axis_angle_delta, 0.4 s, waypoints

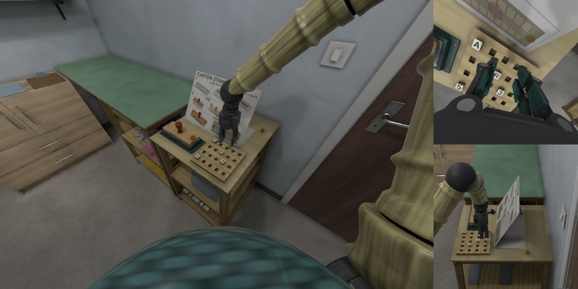R 624 -101 96, 1 1 -100, -45 -89 -1, 42. Head -5 46. Camera 131 -7 565, 70 -6 -71, -8 -100 0

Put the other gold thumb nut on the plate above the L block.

position: -3.2 -10.0 0.0; rotation: -0.01 0.01 1.00 39.6
head: 0.4 0.0
